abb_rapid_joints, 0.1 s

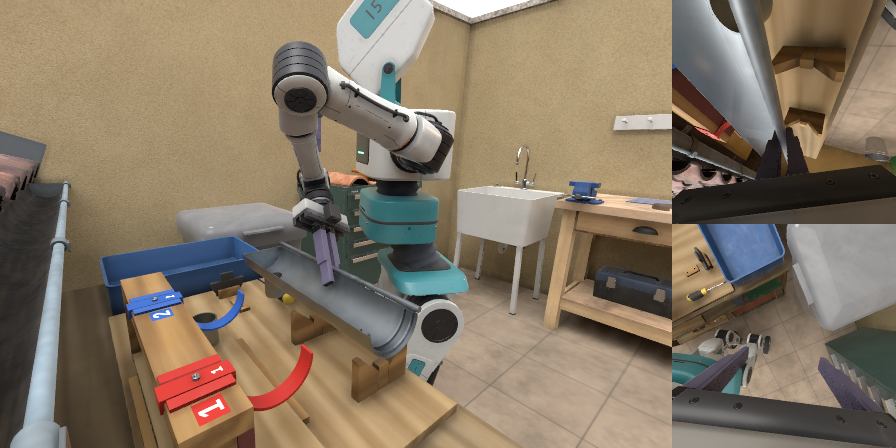R joints 21 126 12 119 -43 100 -150, 261 -354 422, 0 0 -100, 0 -100 0, 128. L joints 114 29 -134 136 97 -99 -129, 254 331 179, -10 74 -67, -76 -49 -43, 9. Torso joints 369. Base. Camera 302 930 438, -9 -97 -24, -100 9 1
T_ROB_R: MoveAbsJ [21.3,125.6,11.6,119.1,-42.9,100.4,-149.6], vmax, fine, tool0;
T_ROB_R: g_MoveTo 128.0;
T_ROB_L: MoveAbsJ [114.3,28.6,-134.5,136.3,96.9,-98.7,-129.2], vmax, fine, tool0;
T_ROB_L: g_MoveTo 9.4;
Set_torso [369.3];
Set_base [0.0,0.0,0.0];

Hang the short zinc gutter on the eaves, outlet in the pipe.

T_ROB_R: MoveAbsJ [21.4,125.5,11.5,119.1,-42.9,100.4,-149.6], vmax, fine, tool0;
T_ROB_L: MoveAbsJ [118.9,32.5,-134.8,133.1,96.5,-101.6,-137.6], vmax, fine, tool0;
T_ROB_L: g_MoveTo 0.0;
